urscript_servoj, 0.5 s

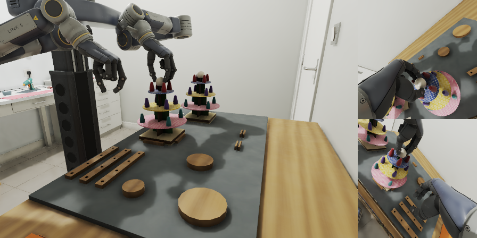R joints 98 76 -68 134 86 -79 12, 338 -274 220, 0 0 -100, 94 35 0, 23, tips 15 27 125, 23 65 125, 6 66 125, -10 41 66, -22 39 59. L joints -5 99 -86 94 63 -98 97, 423 -107 233, 0 -1 -100, -100 -1 0, 27, tips 15 -25 124, 24 -67 126, 6 -68 125, -10 -40 64, -21 -39 58. Torso joints 561. Base. Camera 784 -797 326, -37 88 -30, 92 39 0
servoj([1.7179, 1.3248, -1.1926, 2.3358, 1.5067, -1.3796, 0.2168]) # right
rq_move(193) # right
set_thumb([0.015, 0.027, 0.125]) # right
set_index([0.023, 0.065, 0.125]) # right
set_middle([0.006, 0.066, 0.125]) # right
set_ring([-0.010, 0.041, 0.066]) # right
set_little([-0.022, 0.039, 0.059]) # right
servoj([-0.0933, 1.7355, -1.5086, 1.6366, 1.0947, -1.7135, 1.6872]) # left
rq_move(183) # left
set_thumb([0.015, -0.025, 0.124]) # left
set_index([0.024, -0.067, 0.126]) # left
set_middle([0.006, -0.068, 0.125]) # left
set_ring([-0.010, -0.040, 0.064]) # left
set_little([-0.021, -0.039, 0.058]) # left
set_torso([0.561])
set_base([0.000, 0.000, 0.0000])

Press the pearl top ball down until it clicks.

rq_move(192) # right
set_thumb([0.015, 0.028, 0.125]) # right
set_little([-0.021, 0.039, 0.059]) # right
servoj([-0.0941, 1.7396, -1.5025, 1.6306, 1.0996, -1.7171, 1.6796]) # left
rq_move(223) # left
set_thumb([0.015, -0.028, 0.123]) # left
set_index([0.023, -0.064, 0.125]) # left
set_middle([0.006, -0.067, 0.125]) # left
set_ring([-0.010, -0.041, 0.061]) # left
set_little([-0.021, -0.040, 0.055]) # left
set_base([0.000, 0.000, 0.0001])
